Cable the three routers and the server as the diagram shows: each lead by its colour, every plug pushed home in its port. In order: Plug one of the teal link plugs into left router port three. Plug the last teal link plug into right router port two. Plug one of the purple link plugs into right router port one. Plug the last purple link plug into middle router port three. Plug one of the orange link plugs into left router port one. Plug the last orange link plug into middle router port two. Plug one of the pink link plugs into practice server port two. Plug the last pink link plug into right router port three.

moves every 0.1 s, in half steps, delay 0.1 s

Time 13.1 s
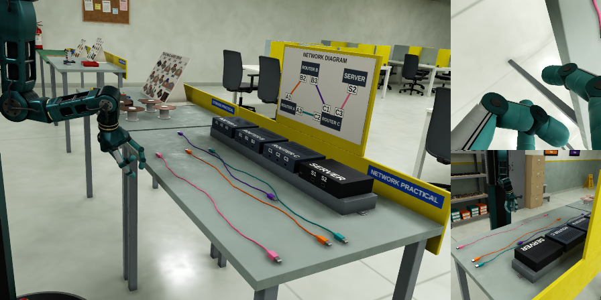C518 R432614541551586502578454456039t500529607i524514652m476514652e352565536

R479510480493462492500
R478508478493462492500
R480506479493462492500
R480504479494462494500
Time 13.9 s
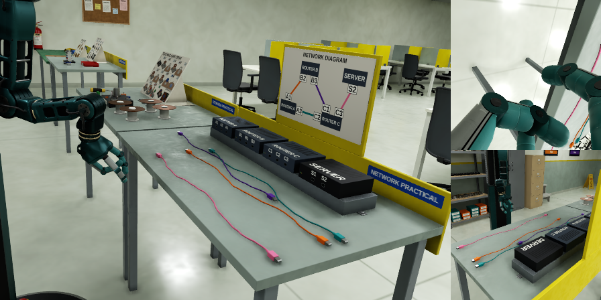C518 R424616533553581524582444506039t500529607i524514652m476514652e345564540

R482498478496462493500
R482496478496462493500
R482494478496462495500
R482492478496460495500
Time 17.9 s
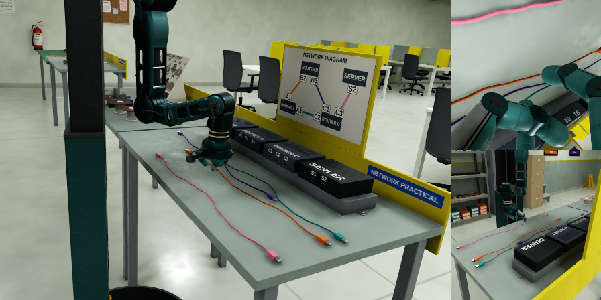C518 R499607545493577564492436576039t500529607i524514652m476514652e444565556

B533501507
B524500505
B513500502
hold
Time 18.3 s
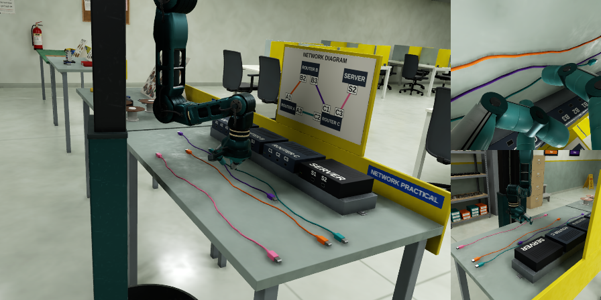C518 R512607551492577564491436576039t500529607i524514652m476514652e458565561

hold
hold
hold
hold
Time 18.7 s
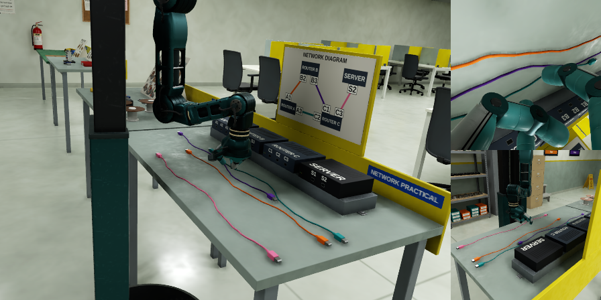C518 R511607550492577564490436576039t500529607i524514652m476514652e459565561

hold
hold
hold
hold
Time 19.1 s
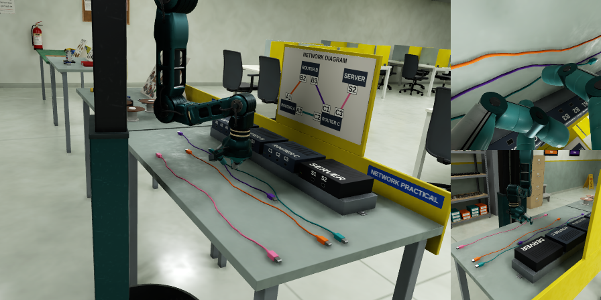C518 R512607551492577564491436576039t500529607i524514652m476514652e459565561

R497500522500496500500
R494502546500492500500
R490504573498488501500
R487504587497488499500
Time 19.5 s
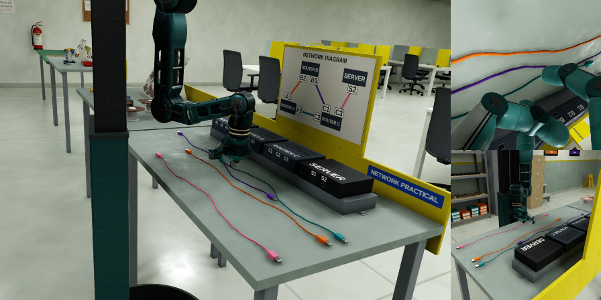C518 R511608557490577563488436576039t500529607i524514652m476514652e457565562

R484504598500488500500
R483504602500488500500
R484504604500488500500
R485504606501488497500
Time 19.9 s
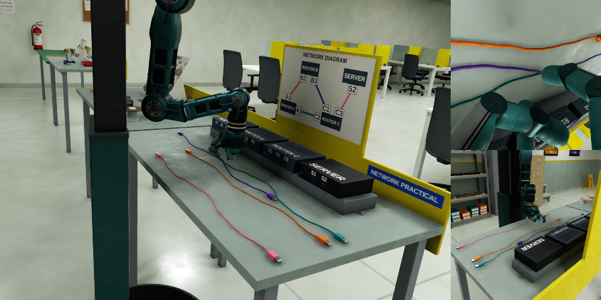C518 R507608577484578560481437576039t500529607i524514652m476514652e449564562

R485504606502488499500
R485504606502488499500
R485504606500488500500
R485504606500488500500
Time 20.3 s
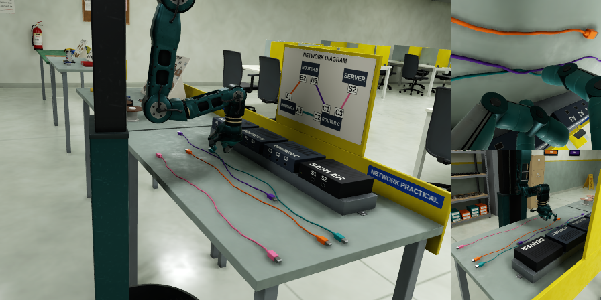C518 R503609598479578559474438574039t500529607i524514652m476514652e449564557

R487504606502488499500
R487506601502488499500
R488506590500488500500
R490508577500490500500
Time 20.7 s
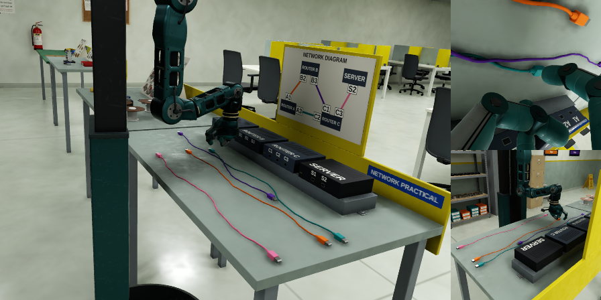C518 R500611619474579556467438572039t500529607i524514652m476514652e457565558

R494514557500492500500
R496518537500494500500
R497512518
R499504504
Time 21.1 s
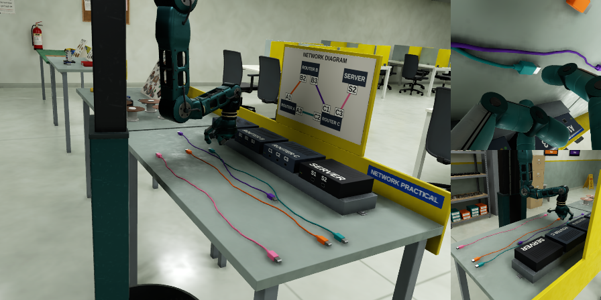C518 R498614630471579554463439570039t500529607i524514652m476514652e463565563

hold
hold
R495512510
R492524520
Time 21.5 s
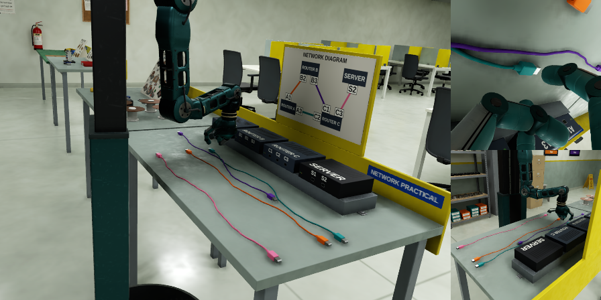C518 R498614630471579554463439570039t500529607i524514652m476514652e463565563

R490534522
R491536518503500501500
R493532511
R497522505
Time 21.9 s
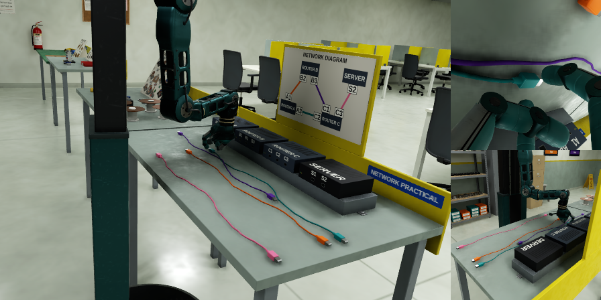C518 R496621634471578555463438569039t500529607i524514652m476514652e464565564

R501512502
R500504500
hold
hold
Ri494496501m506496501
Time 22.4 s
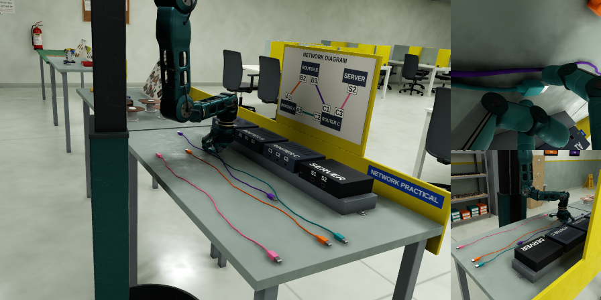C518 R496623635471578555463438569039t500529607i524514652m476514652e464565565

hold
Ri494496501m506496501
Ri494496501m506496501
Ri493496500m507496500
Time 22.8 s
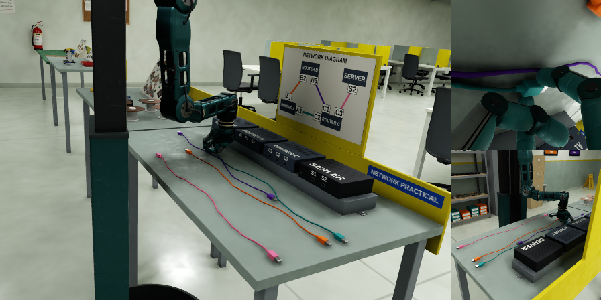C518 R496623635471578555463438569030t500529607i518511654m483510654e464565565

Ri492495499m508495499
Ri490494497m507496498
Ri489494497m510494497
Ri489494496m510494496
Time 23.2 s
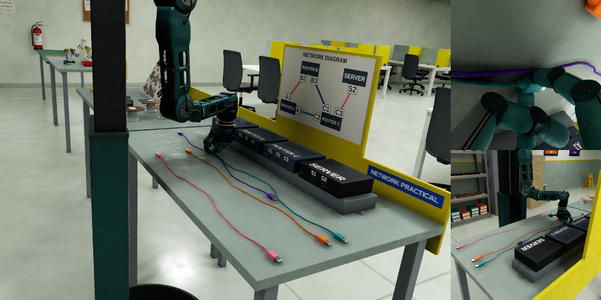C518 R496623634471578555463438569024t500529607i516509656m488507654e464565565

Rm511493495
Rm514492493
hold
Rm514492492
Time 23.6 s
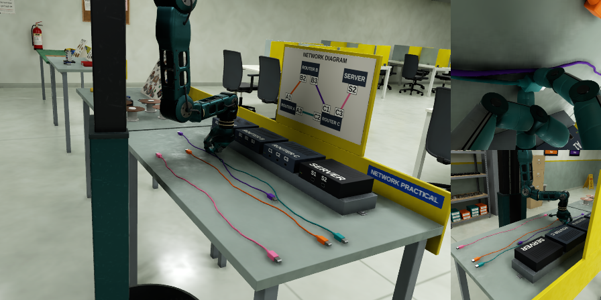C518 R496623634471578555463438569023t500529607i516509656m490506654e464565565

hold
R500498500497504499500
R498486501497512499500
R497476503500522500500
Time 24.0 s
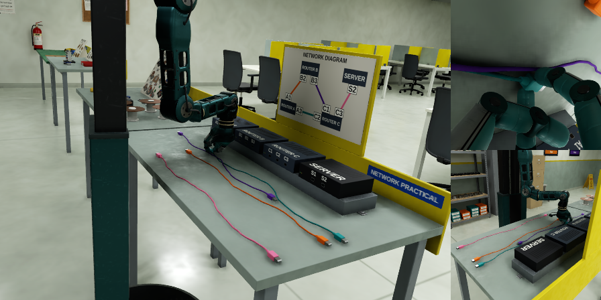C518 R496622634472579555464438570023t500529607i517510657m491505654e464565564

R497472503502528499500
R497476505502534499500
R497484505500536500500
R498488507501538502500
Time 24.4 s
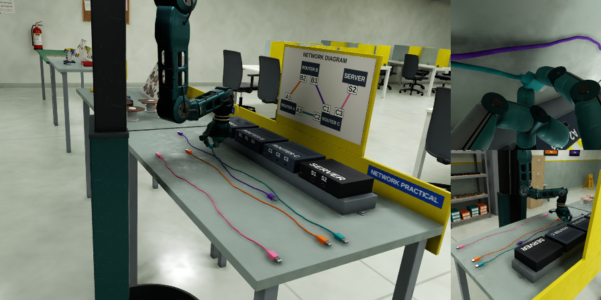C518 R496617635485578560480438576022t500529607i518510657m493504653e462565562

R497490509501538502500
R497490509501536502500
R497490509500536500500
R499490509500538500500
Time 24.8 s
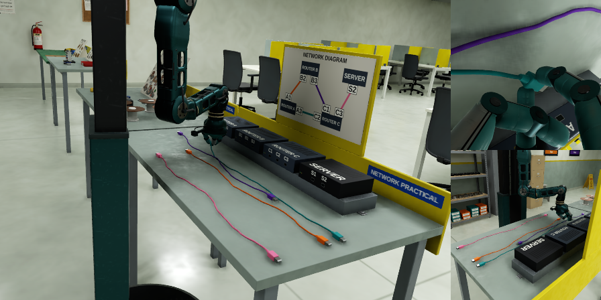C518 R496615637500578562501438578022t500529607i518510657m493504653e460565560

R499492509500538500500
R499492509501538502500
R497492509501536502500
R497490511500538500500
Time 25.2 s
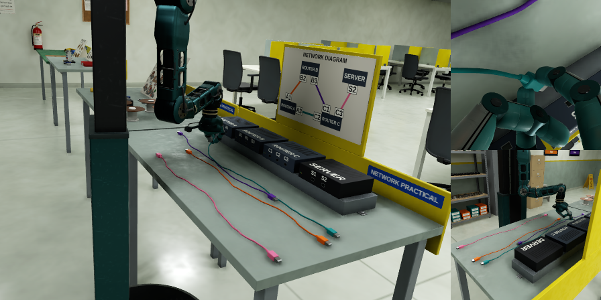C518 R496613639517578560522438575022t500529607i518510657m493504653e460565559

R498490513500538500500
R497490511502538499500
R497492511503536501500
R499492511501536502500
